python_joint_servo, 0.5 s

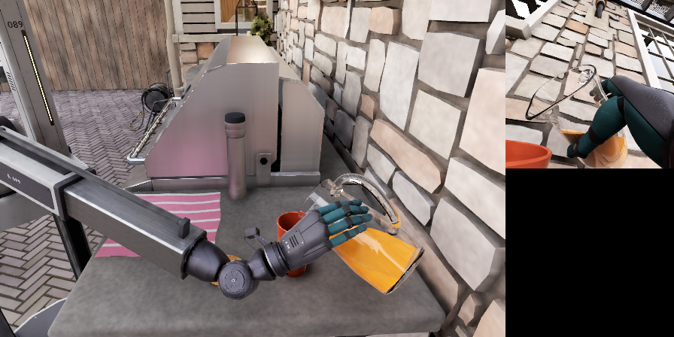R joints -16 79 294 138 -51 -112, 892 401 190, 43 89 -14, 34 -2 94, 93, tips 15 -16 121, 21 100 120, 4 99 123, -13 98 120, -28 94 102. Torso joints 672. Camera 1094 -80 564, -60 65 -46, 74 68 -1
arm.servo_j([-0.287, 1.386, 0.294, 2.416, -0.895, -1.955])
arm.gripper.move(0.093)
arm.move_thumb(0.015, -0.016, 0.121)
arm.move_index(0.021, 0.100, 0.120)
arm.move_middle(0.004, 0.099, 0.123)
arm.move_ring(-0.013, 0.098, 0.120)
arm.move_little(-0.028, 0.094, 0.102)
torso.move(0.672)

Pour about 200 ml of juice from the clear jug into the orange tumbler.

arm.servo_j([-0.284, 1.380, 0.301, 2.444, -0.990, -2.051])
arm.gripper.move(0.085)
arm.move_thumb(0.010, 0.024, 0.121)
arm.move_index(0.021, 0.078, 0.123)
arm.move_middle(0.006, 0.079, 0.123)
arm.move_ring(-0.012, 0.092, 0.122)
